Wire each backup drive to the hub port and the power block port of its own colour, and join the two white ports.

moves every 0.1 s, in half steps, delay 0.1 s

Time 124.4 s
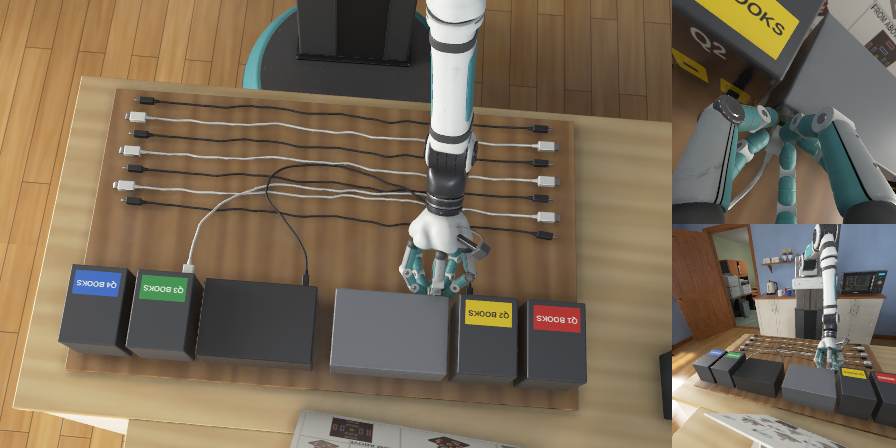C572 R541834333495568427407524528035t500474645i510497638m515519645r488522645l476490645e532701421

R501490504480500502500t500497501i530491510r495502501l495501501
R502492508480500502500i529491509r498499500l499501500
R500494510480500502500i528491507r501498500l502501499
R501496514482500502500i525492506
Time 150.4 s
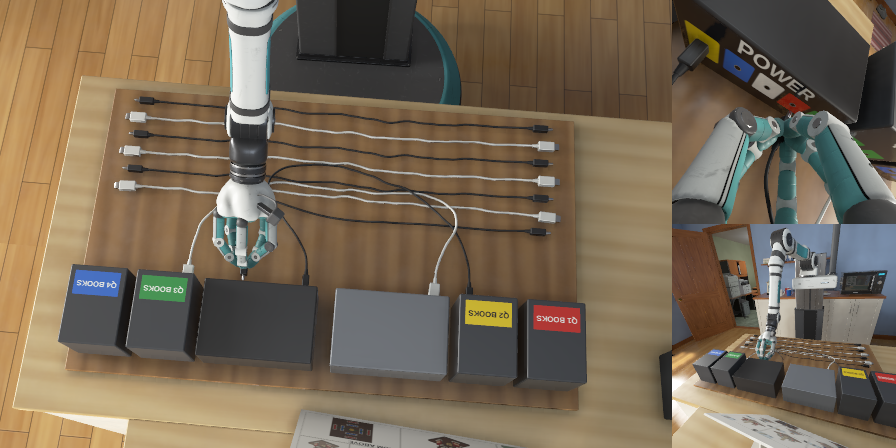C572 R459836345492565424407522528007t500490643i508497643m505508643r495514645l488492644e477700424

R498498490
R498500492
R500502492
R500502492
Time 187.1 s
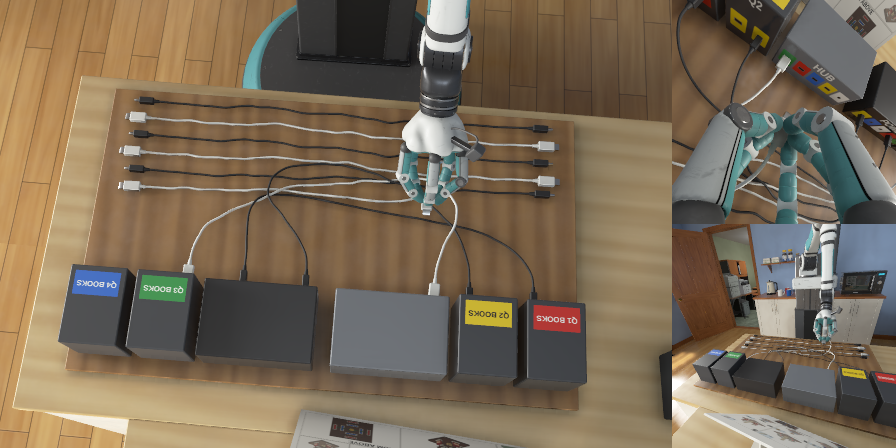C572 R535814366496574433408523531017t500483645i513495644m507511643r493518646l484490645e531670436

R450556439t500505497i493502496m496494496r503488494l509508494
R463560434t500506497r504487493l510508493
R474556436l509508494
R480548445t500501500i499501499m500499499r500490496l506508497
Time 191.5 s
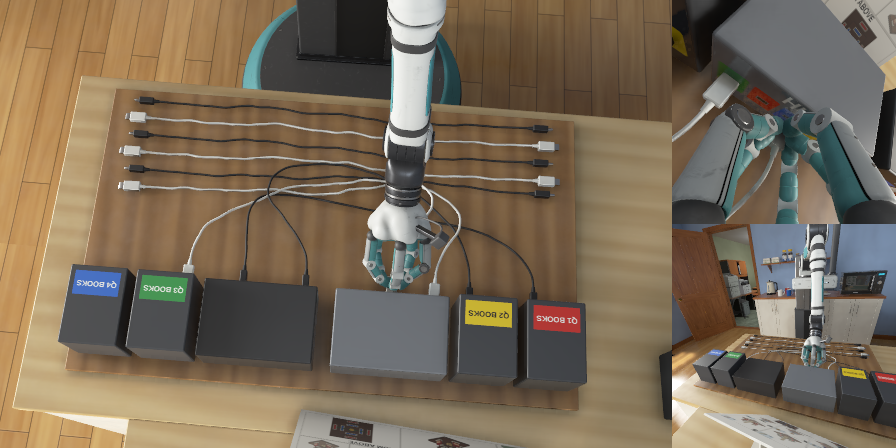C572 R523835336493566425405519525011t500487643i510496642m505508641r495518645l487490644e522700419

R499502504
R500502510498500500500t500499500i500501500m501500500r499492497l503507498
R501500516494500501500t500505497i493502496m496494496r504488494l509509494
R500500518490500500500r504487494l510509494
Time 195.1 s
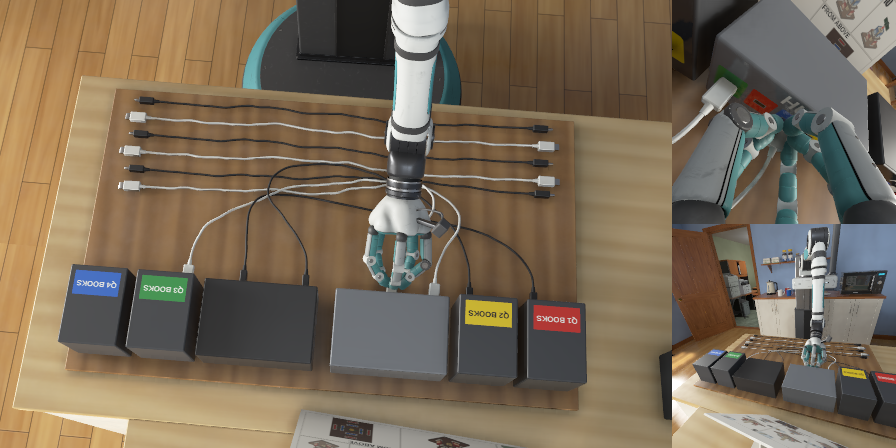C572 R523835336491552415405521523014t500485643i511496642m507509642r494518645l486490644e524706418

Rt500497502i504499503m503503503r497494499l500506500
Rt500495503i506499504m505505504r495496500l498505501
Ri506499503r496496500l499503500
R498498500t500495501i507498502m504506502r496499500l497502500
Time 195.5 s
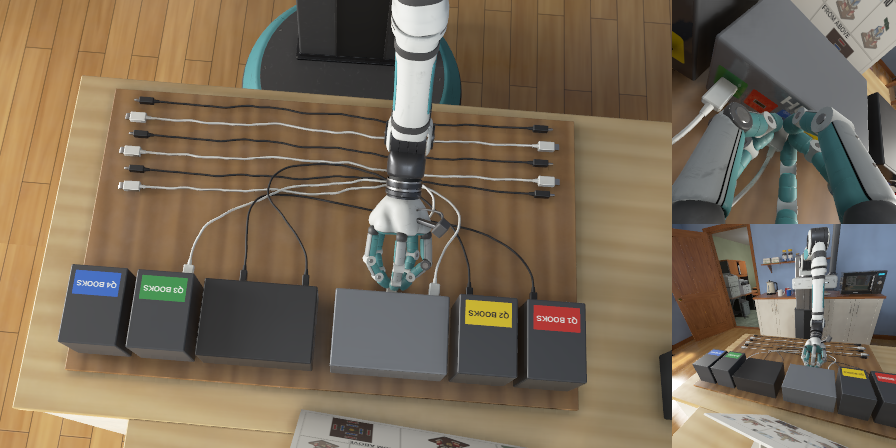C572 R523835336491552415405521523018t500483645i513495644m508511644r493518645l485489645e524706418

R498496498498500498500t500491501i511497502m507509502r493504501l492501501
R500496498t500488501i513496502m508512502r491507501l488500501
R500496498498500498500i511497501r491506501l489500501
R500494498i508497501m504506501l491501501
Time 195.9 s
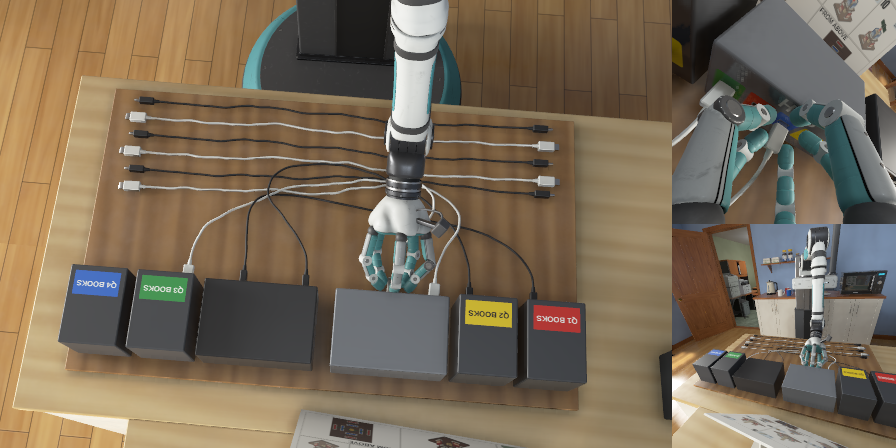C572 R523834335492552415405522523038t500472646i523493645m515521646r485523646l476489646e523705418

R498492498498500498500i509497502r498502500l496501500
R498492498497500497500i509497503l499501500
R497494497i510497503
R499494494i511496503
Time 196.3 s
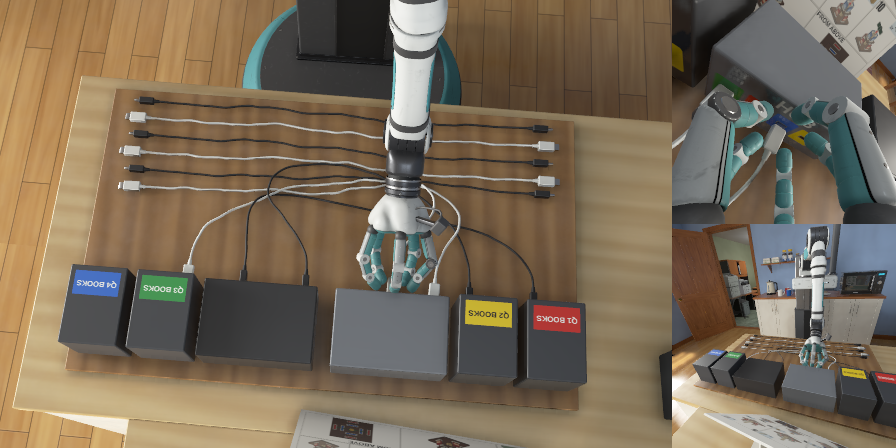C572 R523833335493551414406524522046t500469646i524492645m518525647r482525647l470490647e523705418

R497492497500500498500i512496504
R499494506497500497500i513496504
R500500518497502497500i513496504
R500512531i504499501
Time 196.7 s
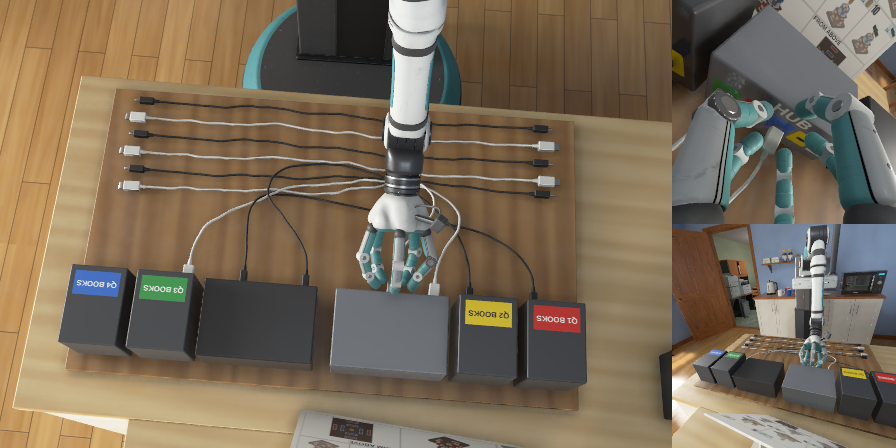C572 R523832336493550413406526522046t500469646i533489647m518525647r482526647l470490647e523704418

R501516533i496501499
R502522526i494502499
R501522516i495502499
R500520508
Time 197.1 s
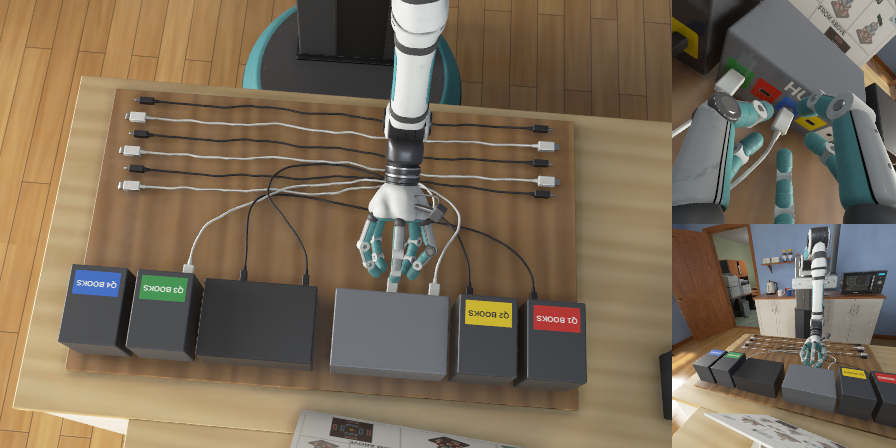C572 R524835341493550414406526523046t500469646i533489647m518525647r482526647l470490647e524705418

R499514504
hold
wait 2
R498502500t500503500i496501500m498497500r502497500l504501500
R500502498t500505500i495502500m497495500r503496500l505502500
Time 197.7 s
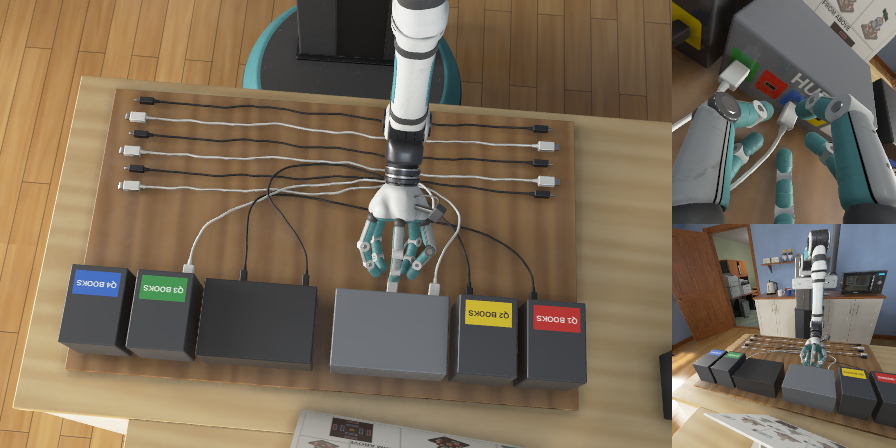C572 R524838342493550413406526523046t500469646i530490647m518525647r482526647l470490647e524708418

R500500498i495502500r503496500l505502500
R499500496t500505500i495502500m497495500r503496500l505502500
R496500493t500502500i497501499m498497499r502497499l503501499
R496500491t500505498i492502497m495493497r505493497l508502497
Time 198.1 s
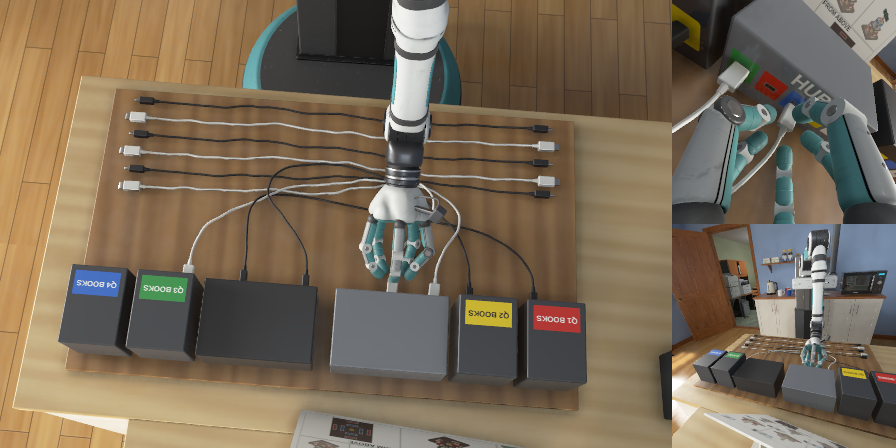C572 R524838341493550414406526523035t500474646i525492647m515520647r485521647l476492647e524708418

R498500490t500501500i498500500m499499500r501498500l501500500
R498502492t500503499i496501499m497497499r502497499l504501499
Rt500499501i502499501m502502501r499501501l498499501
Rr499501501
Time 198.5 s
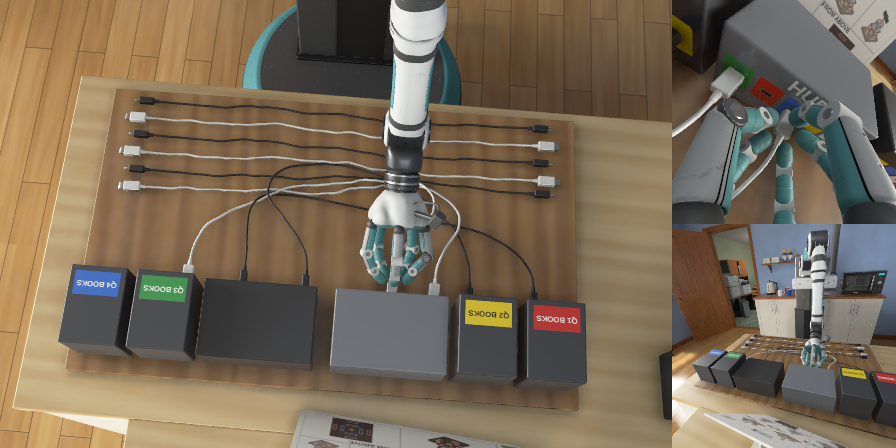C572 R524838339493550413406526523027t500478646i520493646m512517646r487518646l480493646e524708418

Rm502502501
hold
Rt500501500i499500500m499499500r501499500l500500501
Rt500505500i496502500m497496500r503496500l504502500
Rt500508500i493503500l508503500
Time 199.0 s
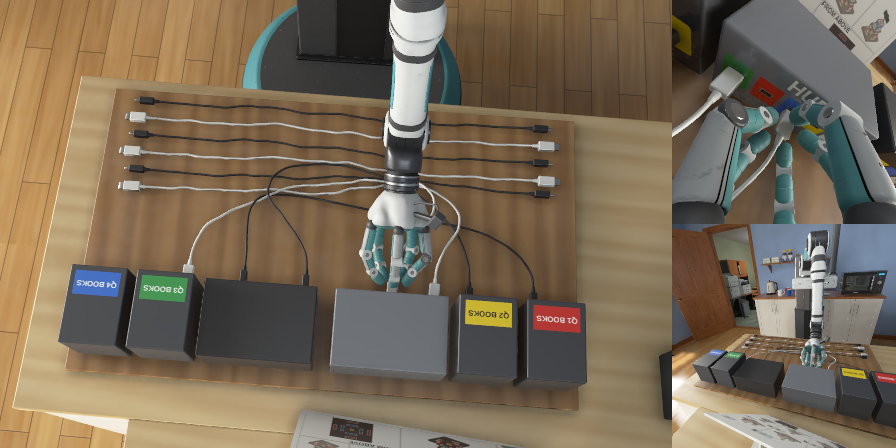C572 R523838339493550414406526523028t500477646i521493646m513518647r487518647l478493647e524709417

Rt500505500i496502500m497496500r503496500l505502500
Rt500505500i496501500m497496500r500499500
Rt500501500i496501500m497496500l499500499
Rt500511494i486504492m491488492r510486491l516505491
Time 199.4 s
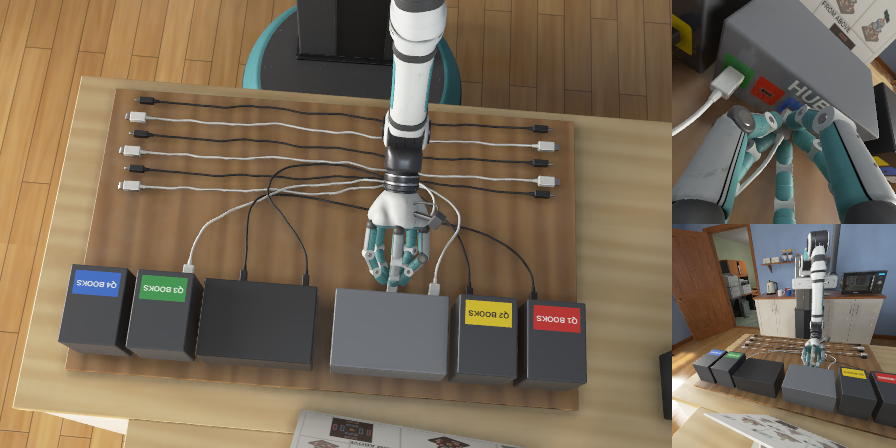C572 R524838339493550414406526523018t500484647i516495646m510513647r489516647l483495647e524709418

Rt500520487i474508481m484478480r518475480l529509480
Rt500521487m484479480l528509481
Ri484506488l526508482
Rt500519487i484506488m483481481r515479482l526508481
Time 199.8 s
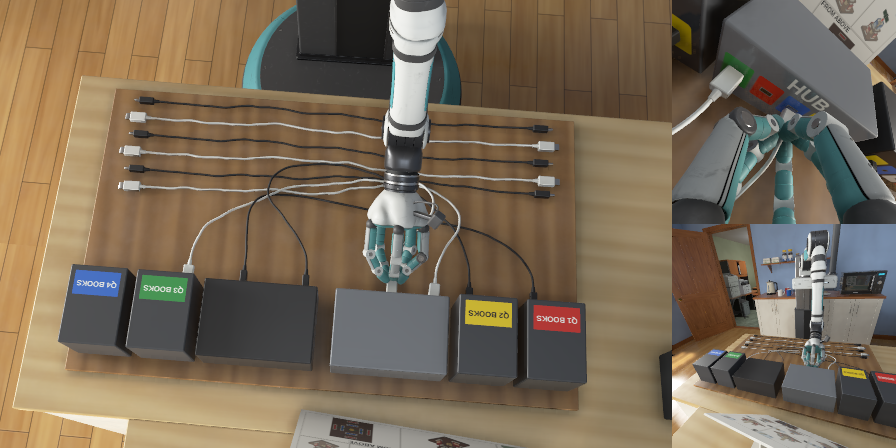C572 R523838339493550414406526523010t500487645i505498640m509509645r492511644l487497645e524708418

Rt500520487i483506487m483480480r516478481l527508480
Rt500520486i483506486m482479479r517477479l528508478
R499502496t500521486i482506486l529508478
Rt500521485i481506485m481477477r518475477l530508477
R501502494t500522485i481507484m481477476r518475476l531509476
R500500492t500522484i480507483m480476475r519474475l532509474
R500500490t500523484m480475474r519473474l532509473
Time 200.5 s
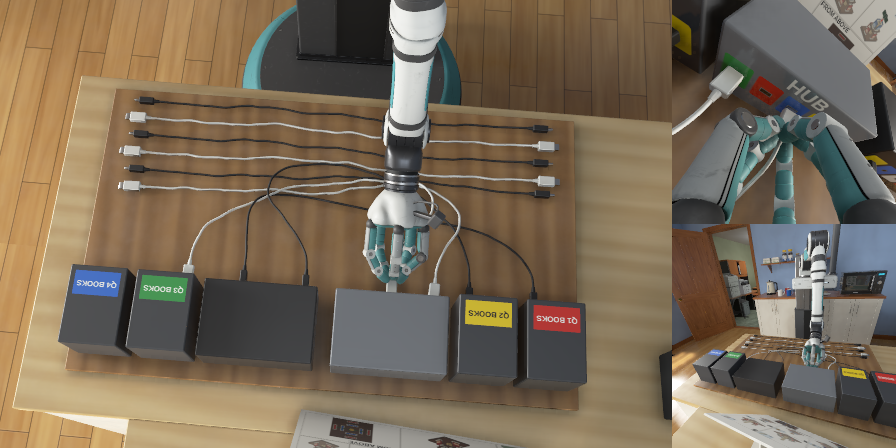C572 R523838339493550413406526523010t500488645i504498639m509509645r492511645l487497645e524708418

R497500486t500523483i479507482r520473473l533509472
R499500484
R498500482t500522484i480506483r519473474l533509473
R498500482
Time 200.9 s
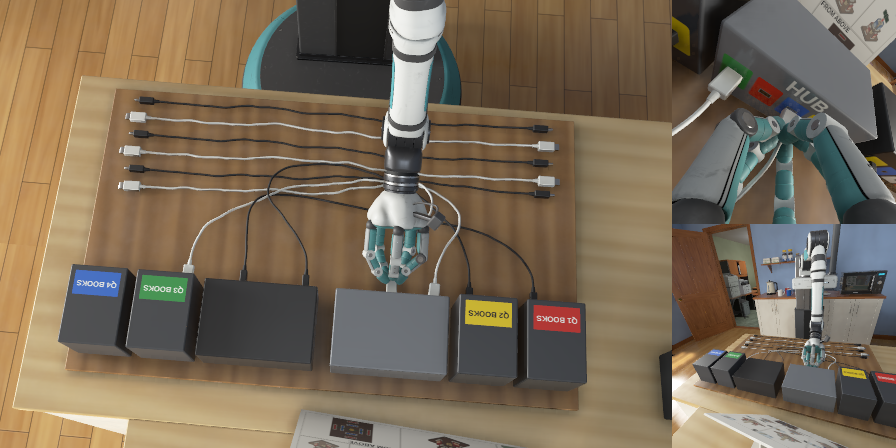C572 R523837338493550414406526523009t500489645i503499638m508509645r492512645l487497645e523708418

R498500482
R498500482m480475473r520472472l533509472
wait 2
R498498482
R498496482t500523483m480474473l534509472
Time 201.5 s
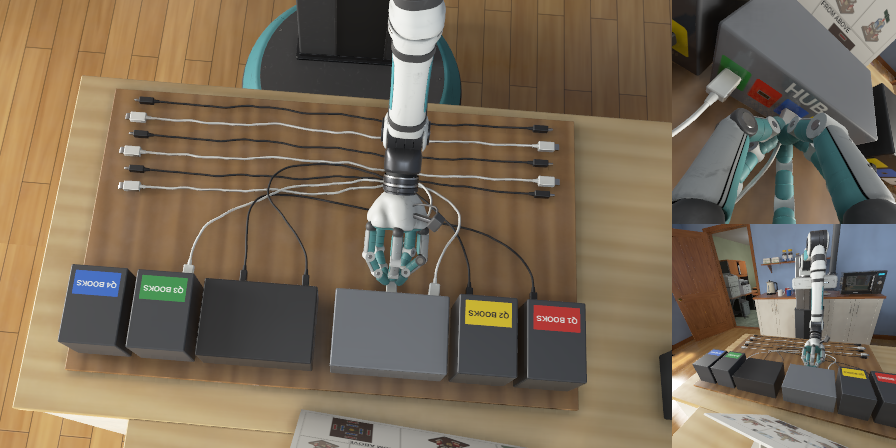C572 R523837338493550414406526523009t500489644i503499638m508509645r492512645l487497645e523708418

R498496480
R498494480
R498492480
R498492480t500520485i485504488
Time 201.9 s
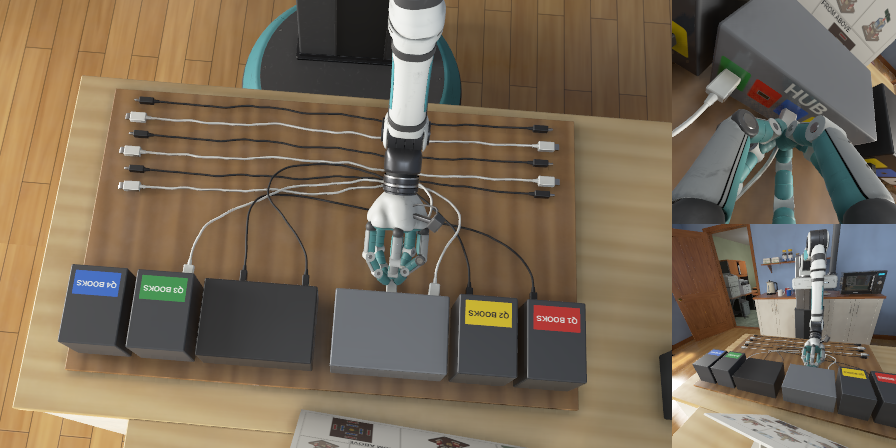C572 R523837338493551414406526523007t500491643i499502635m508509644r491511645l486497646e523708418

hold
Rt500519486i487503491m481475474r520473473l534509472
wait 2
R499496484t500515488i491501494m484479478r518476477l530508476
R499498488t500500496i507496504m494493491r508490490l513503489
R498498492t500482502i526490511m507511500r495508499l491496499
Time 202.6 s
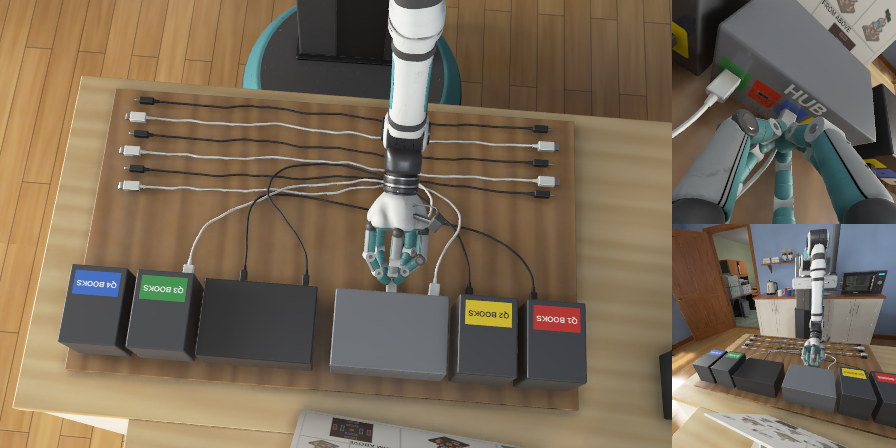C572 R523837338493551414406526523007t500491643i498502634m507509644r491511645l486497646e523707418

R499500496t500477504i533488513m512518503r490516502l483493501
R500502502t500476505i534489513m511518504r488518503l480493503
R500502510t500489502i517495505r490514503l484494503
R499500516t500497501i506498501r496505501l494498501
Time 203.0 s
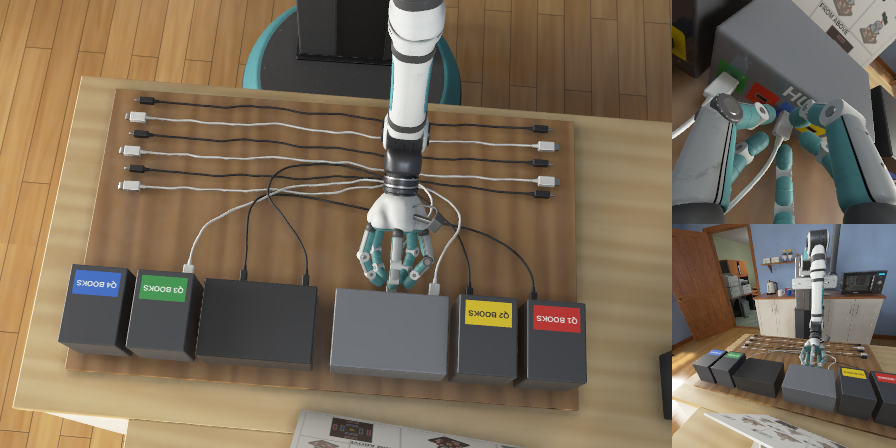C572 R523837337493550414406526523042t500469646i526491646m517522646r484523646l473491646e523708417

R500498518r500500501l501500500
R501494522t500501500r501498500l502501500
R502488526
R502482528
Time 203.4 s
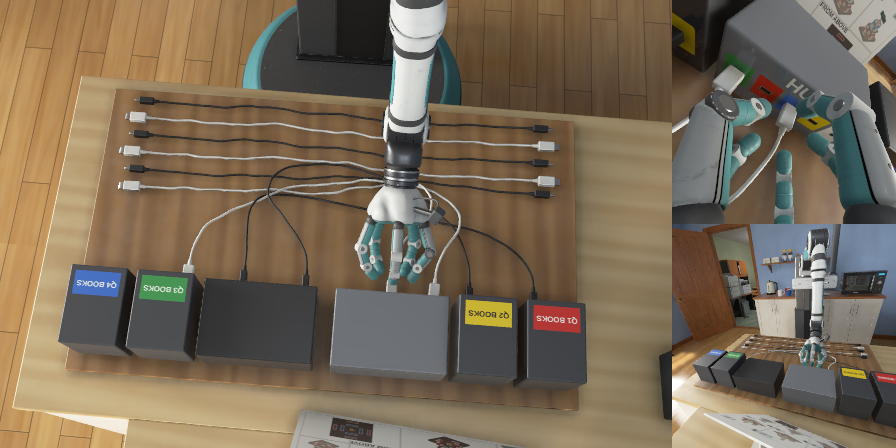C572 R523836341493550414406526523051t500466647i532490647m520527646r480528647l468490647e524706418

R502478528
R500472529
R498466531
R489454535
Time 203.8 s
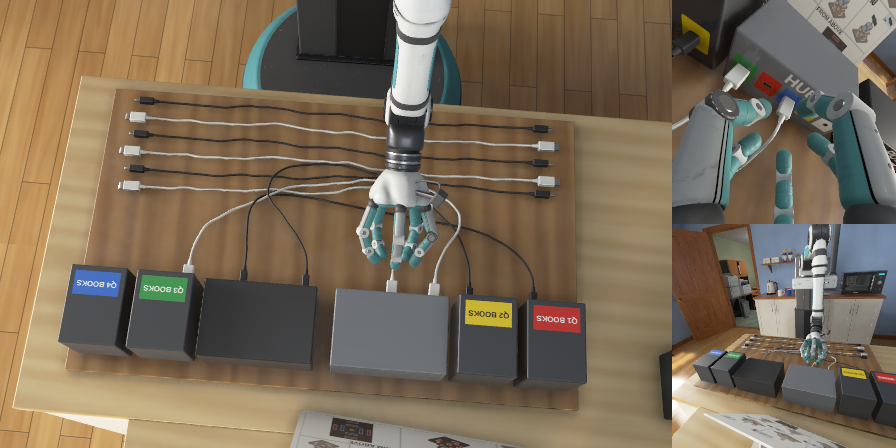C572 R524831347493550414406526523051t500467647i532490647m520527646r480527647l468490647e525701419

R478444540500504500500
R461440537502516500500
R450444533504526499500
R439458529506532499500
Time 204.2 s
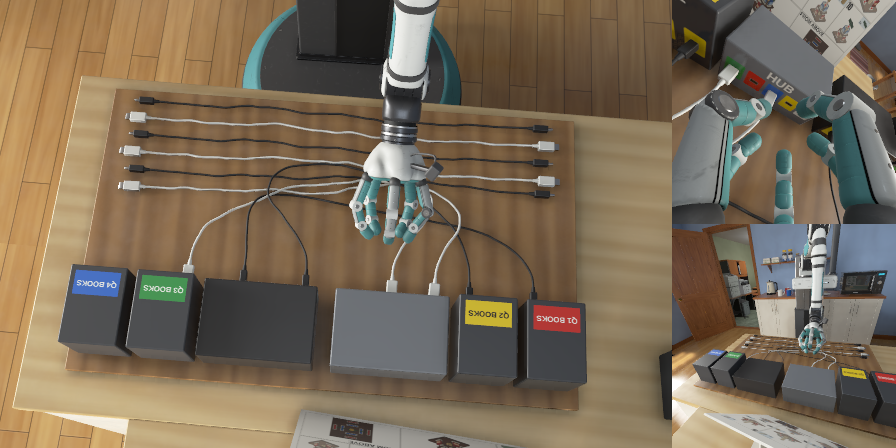C572 R519820355489550414408526527051t500467647i532490647m520527646r480527647l468490647e523688423

R432472527506536499500
R428482526504538499500
R427486524504538499500
R425492524505536497500
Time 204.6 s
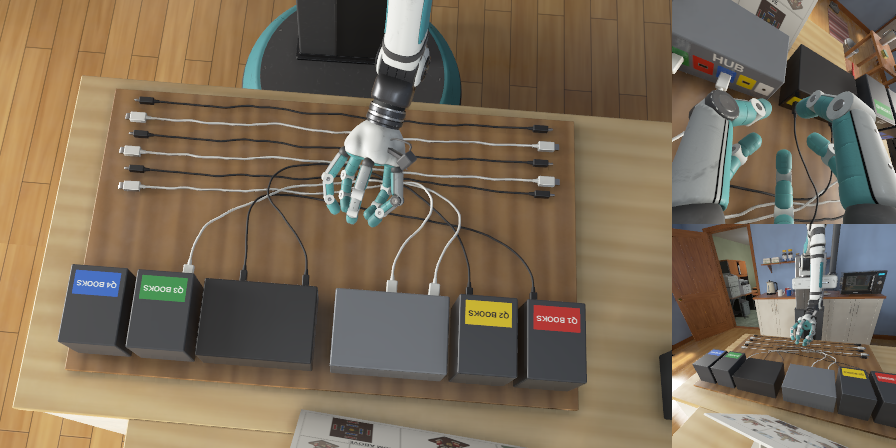C572 R505813360469554421418526550051t500467647i532490647m520527646r480527647l468490647e521679427

R425494522505536497500
R425496522505538497500
R425496522503538497500
R423498523503536497500
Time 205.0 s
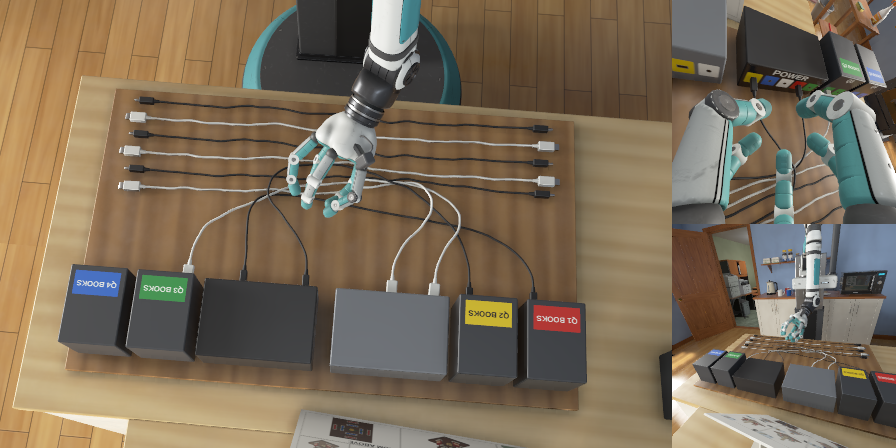C572 R488811366451558435435525571051t500467647i532490647m520527646r480527647l468490647e517676429

R423500523503536497500
R425502520503536497500
R425502520503536497500
R423504523505536495500
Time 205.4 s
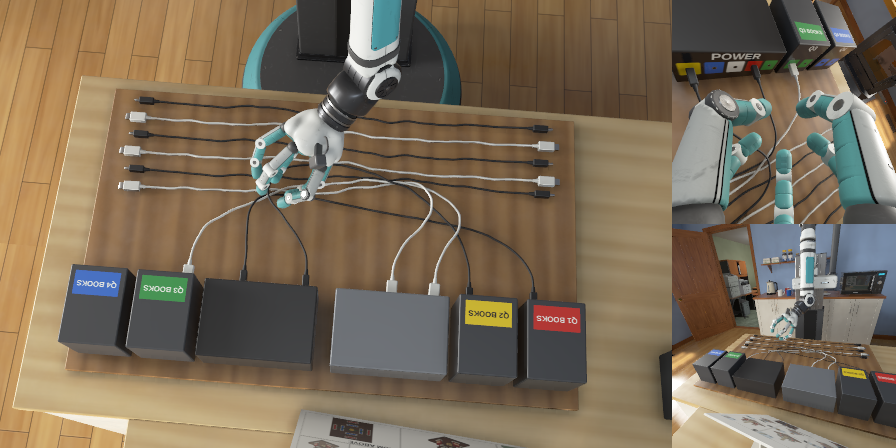C572 R472811370437560451457525587051t500467647i532490647m520527646r480527647l468490647e511676429

R423504523503538495500
R423506521503538495500
R425510520503536495500
R424514518501536496500
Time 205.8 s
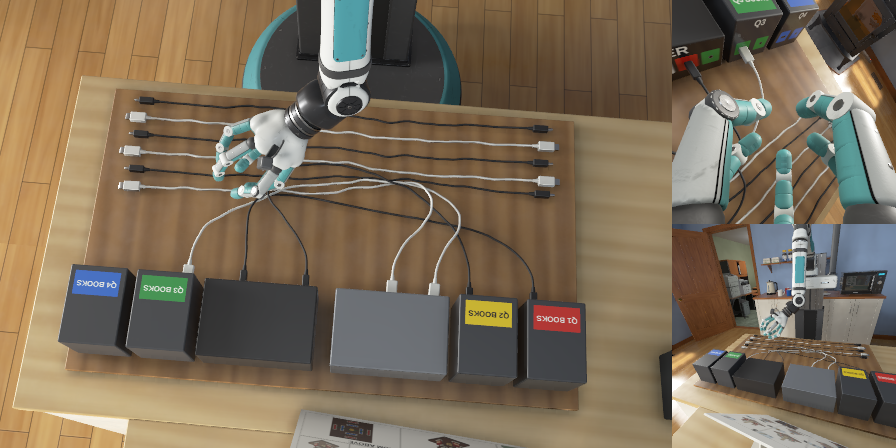C572 R455812375429564472483524596051t500467647i532490647m520527646r480527647l468490647e503677428

R424518518501536496500
R426524518501536494500
R430532515501534494500
R433542512499530496500
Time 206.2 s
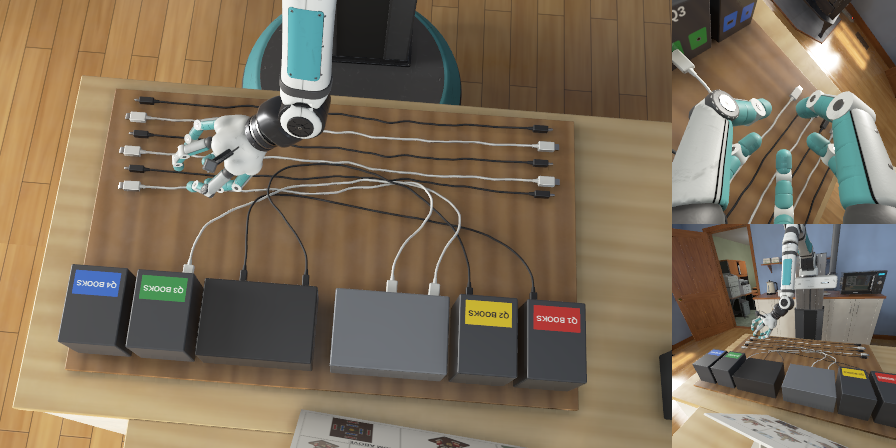C572 R439815380426567492510523597051t500467647i532490647m520527646r480527647l468490647e493682427

R439550509500526498500
R450552507500516498500
R462548504
R472538504
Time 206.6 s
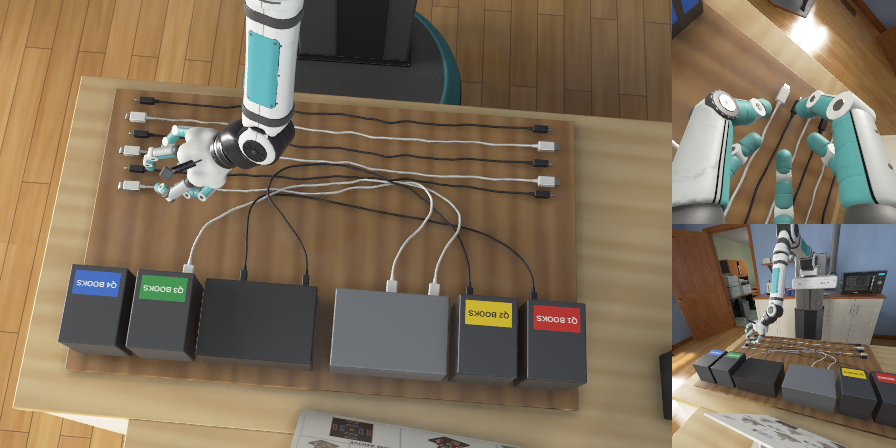C572 R426825382428569506528522593051t500467647i532490647m520527646r480527647l468490647e485693424

R480528502500500500500
R488516503
hold
hold
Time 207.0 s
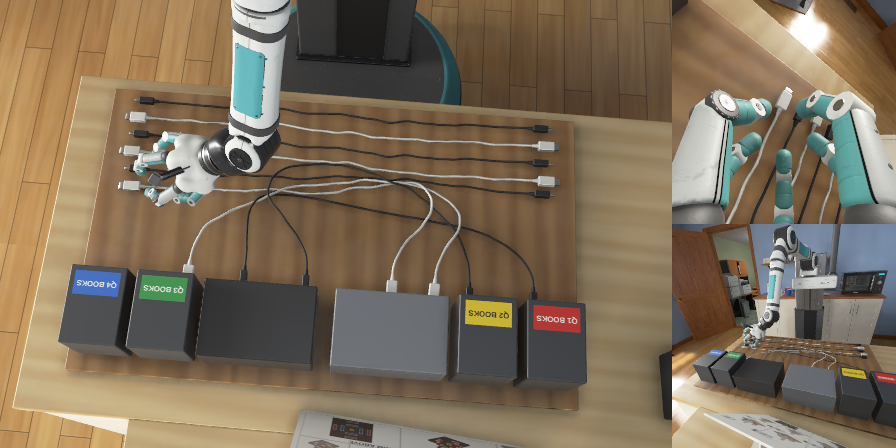C572 R421832382428569506529522593051t500467647i532490647m520527646r480527647l468490647e481699423

hold
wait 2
R502500502
hold
hold
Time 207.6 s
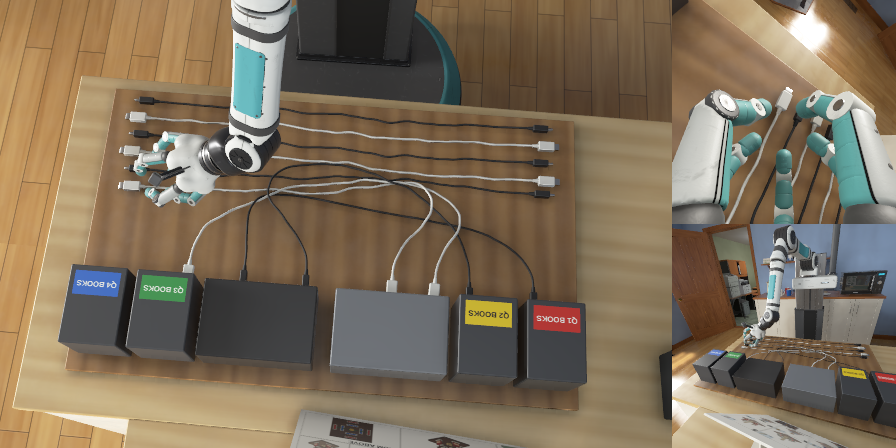C572 R421832382428569506529522593051t500467647i532490647m520527646r480527647l468490647e481698423

R500502502
hold
R498502502
R484504503
R471510506498498500500
R455514508498496500500
R446516507498496500500
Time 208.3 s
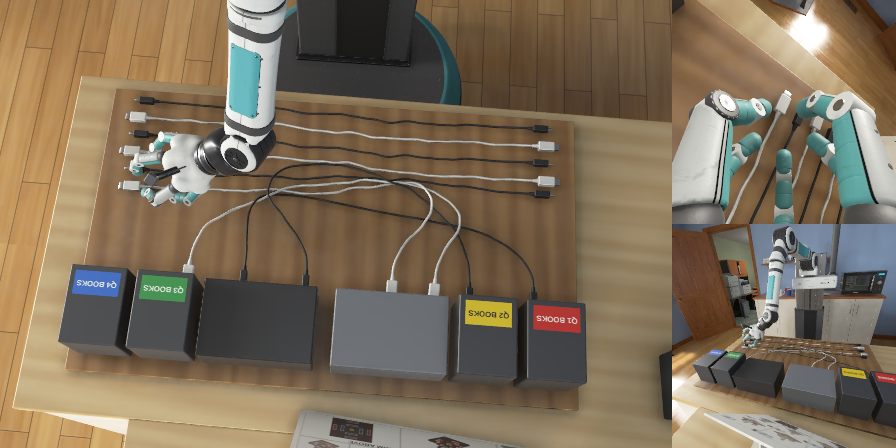C572 R419833383428569505528522593051t500467647i532490647m520527646r480527647l468490647e480699423

R448522507500496500500
R457528507
R468530505
R482534504
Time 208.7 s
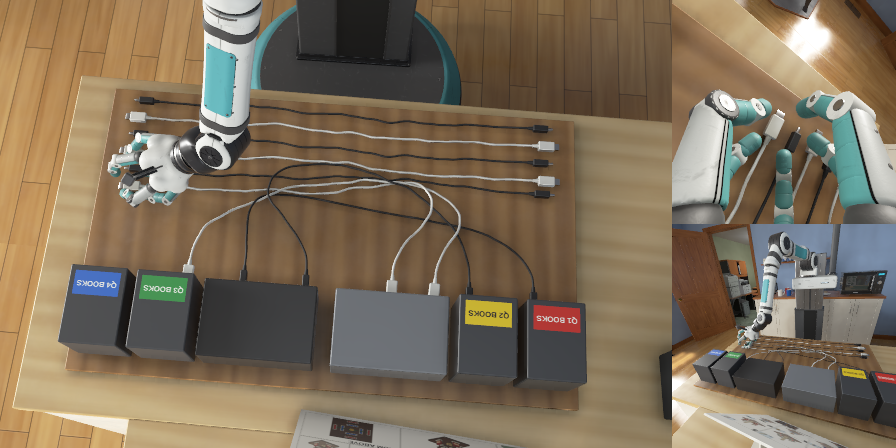C572 R408837384428569504526522594051t500467647i532490647m520527646r480527647l468490647e473704425

R490528502
R496520501
R498514502
hold
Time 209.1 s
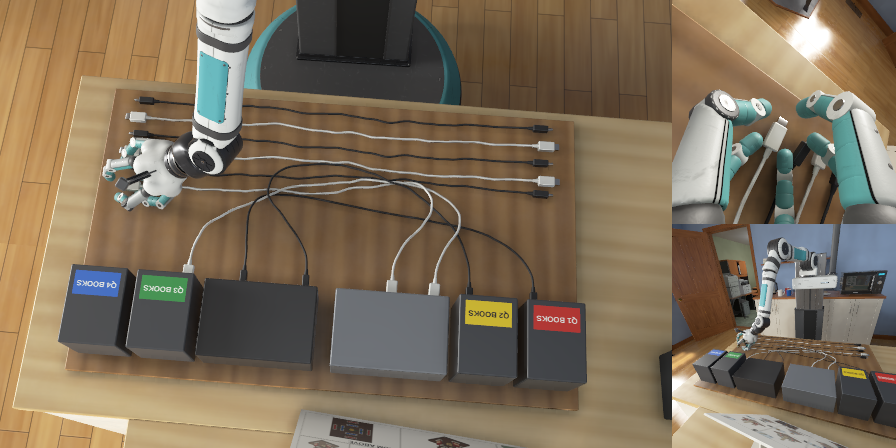C572 R405842384428569504526522594050t500467647i532490647m520527646r483526646l471490646e471709425

Rr496501501l496500501
Rr495501502l495500502
Rt500502500i498501500m499499500r497499501l498501501
R497512503t500506500i495502500m497496500r500497501l502502501
R497516503t500509500i492503500m495493500r502494501l505503501
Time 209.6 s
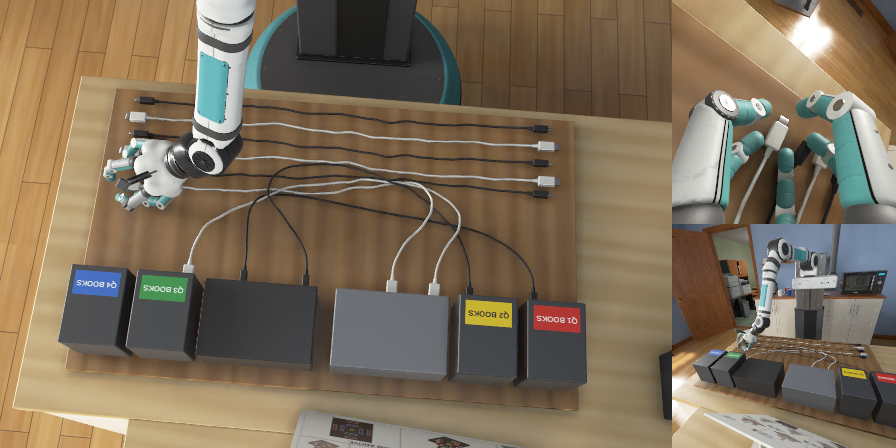C572 R405842384428570503526522594048t500467647i531490647m520527646r484525646l472489645e471709425

R497516505t500511500i490503500m494491500r503492501l507504501
R497516505t500508500i489503500m493491500r502492501l507505501
R498514502t500506500i495502500m497496500r496500501l496502501
R498512502t500504500i495502500m497496500
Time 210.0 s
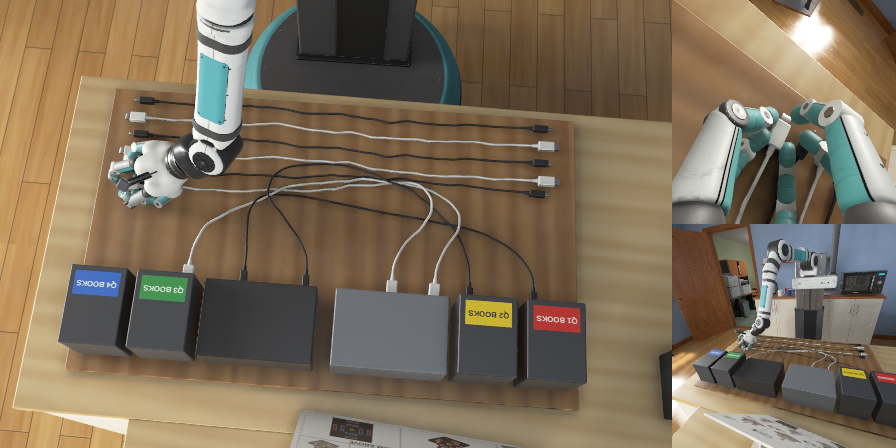C572 R405844384428570503526522594028t500478647i522493647m514519647r491519646l482490646e471711425

Rt500504498i496502498m498496498r498494499l502505499
Rt500506496i491503495m495493495r501489497l507506497
Rt500509495i488504493m492489493r504485494l512508495
Ri490503494r503486494
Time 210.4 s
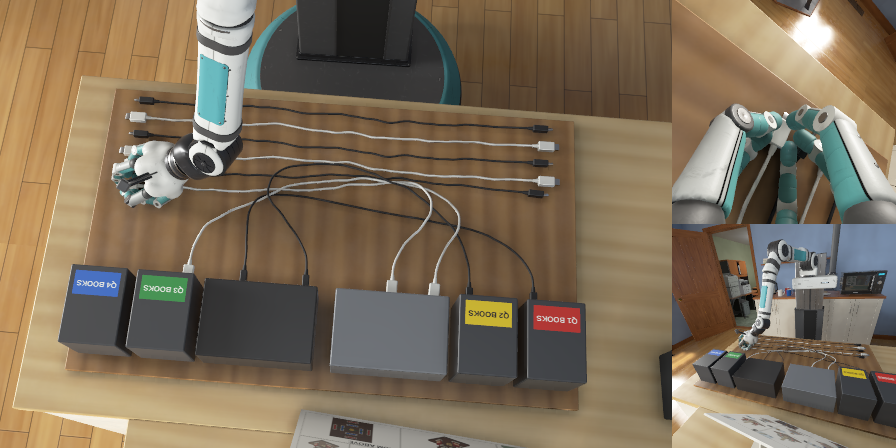C572 R405844384428570503526522594019t500484645i515495645m510513645r494518645l484490645e471711425

Rm496495497
Rl508510495
R498504502r501487495
R498492502
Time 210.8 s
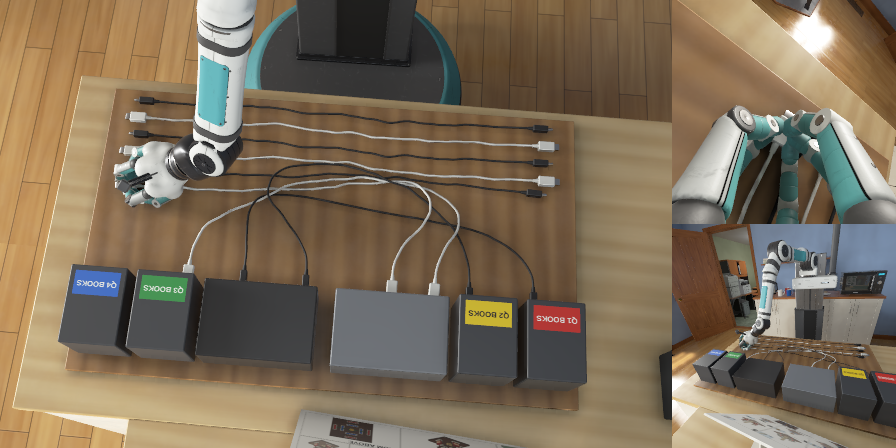C572 R405845384428570503526522594011t500488643i510497642m507509642r496517644l487489645e471712424

R498476502498498500500m497496498
R498462502498488502500m497496497
R500456502498478502500
R501458504500468502500t500494503i507498505m504505504r493498502l496506502
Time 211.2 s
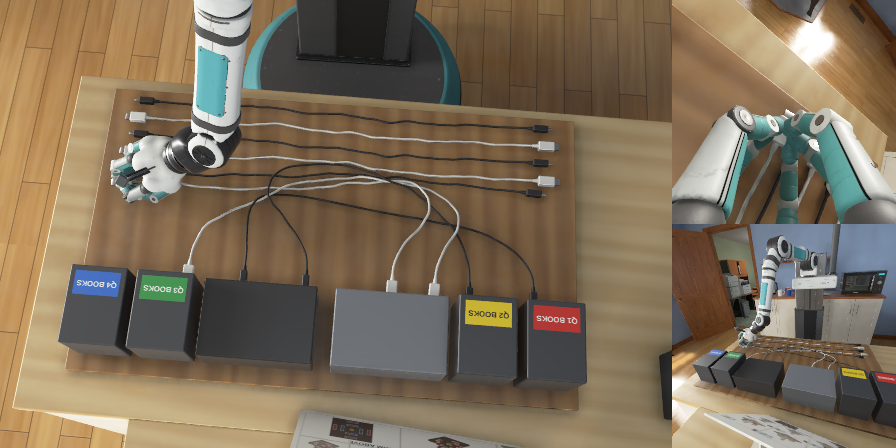C572 R405839384428569499520523595011t500488643i510496642m506509642r496517645l487489645e471707425

R501460504500464502500r492498502l495507502
R499462506500464500500r492496502l496505502
R501464504498464500500l499507500
R501464504498462502500i501500500r496493499l501508499
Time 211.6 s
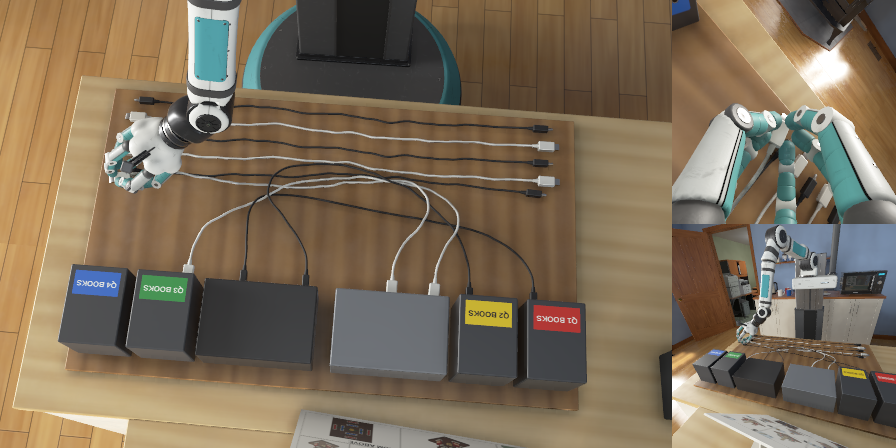C572 R405830384430568480495523597021t500482646i516495647m510513646r489519649l481490648e468695430

R501466504498462502500r497492498
R498464502498462500500r498490497l503509498
R500464502498462500500m500501500r499489496l504509497
R500464502500462500500r499488495l505510496
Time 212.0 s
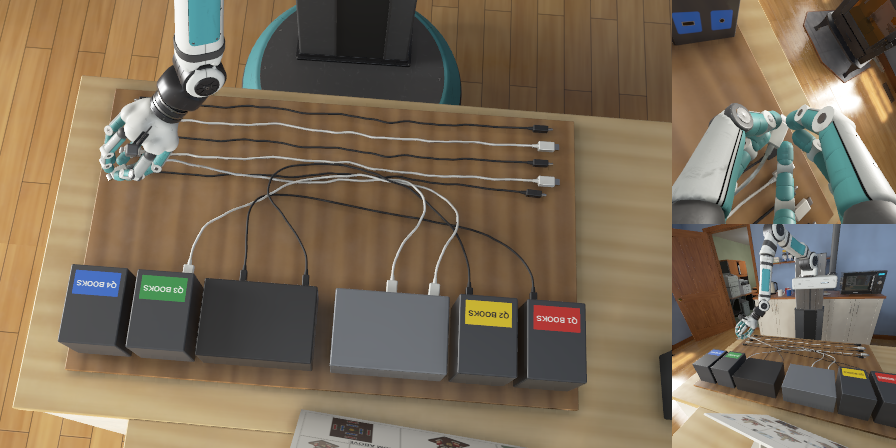C572 R405822384437567461468524592023t500482646i516495646m510513646r488519649l479491649e465686436

R501466504500462500500r500488495l506510496
R498464502498462502500r500487495l507511495
R500464502498462500500r500486495l507512495
R504464501498462500500l508512494
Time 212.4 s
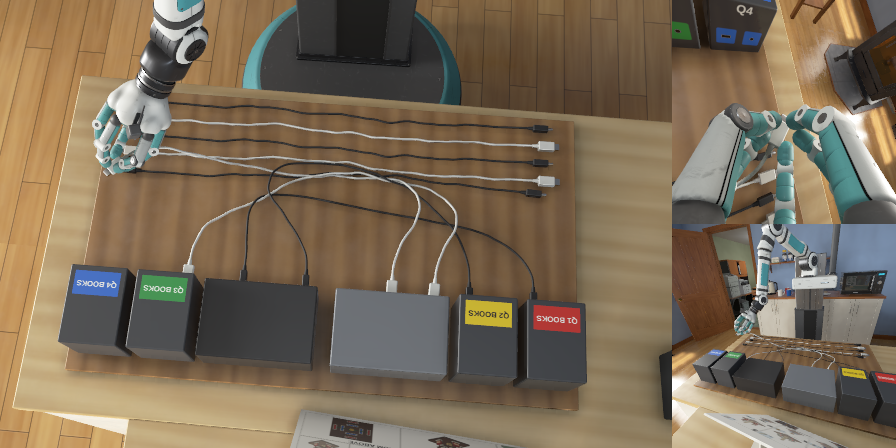C572 R406814384450567445444524579022t500482646i516495646m510514646r489519648l480491648e460678444

R506468501498464500500r500485494l508513494
R509482494498466500500r500484493l509513494
R510500490498466500500r500483493l509514494
R508514482498464500500r500483493l509515494
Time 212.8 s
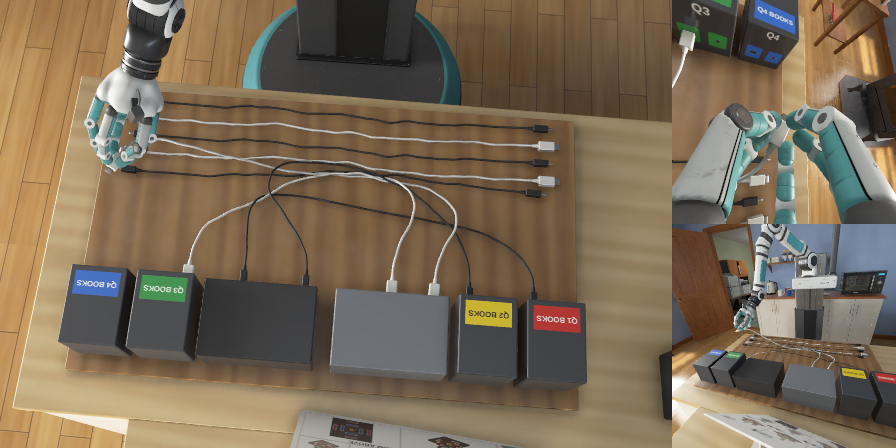C572 R408809383466566433426524562022t500482646i516495646m510514646r490518647l481491648e457673451

R503522477498462500500r500482493
R500526473498462500500l509516493
R498528472498464500500r499481493l509517493
R499534465500472500500r499480492l510517492
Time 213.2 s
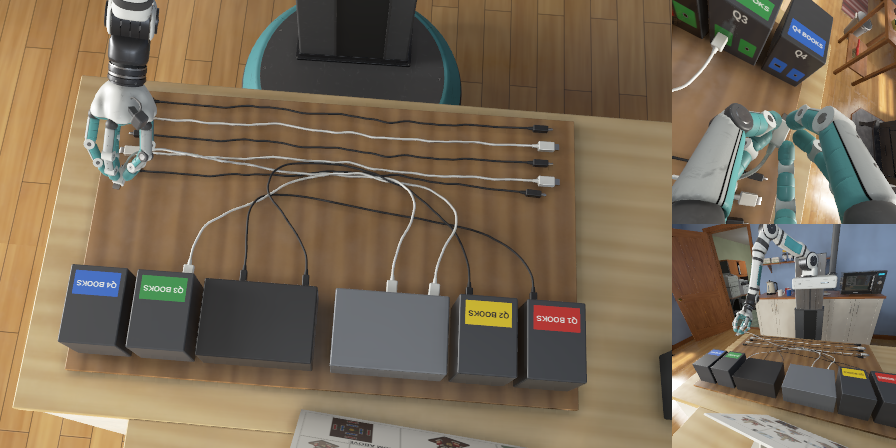C572 R409813377484565426412524540021t500482646i516495646m510514646r490518647l482491648e451679452

R499542457500480498500l510518492
R500550443r499479492
R496556433500496500500r499478491l511519491
R498556433r498478491
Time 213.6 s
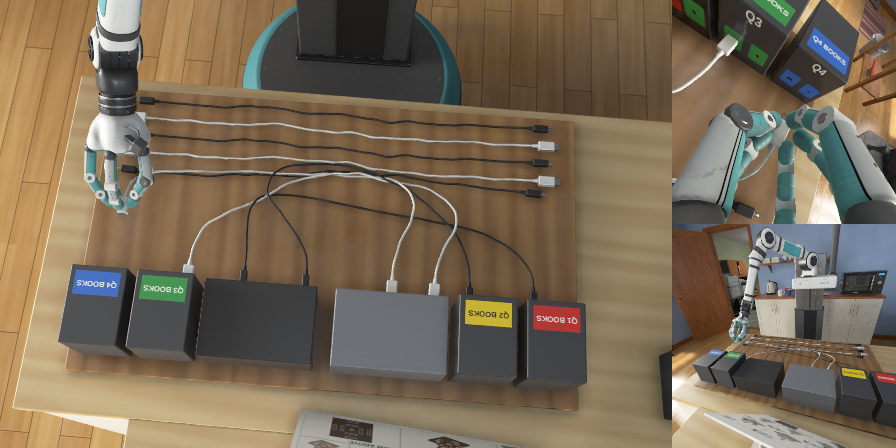C572 R408821368494565424408525529021t500482646i516495646m510514646r490518647l482491648e448691448

R498552441r498477490l511520490
R498544451l512521490
R498536462r498476490
R498526472l512522490
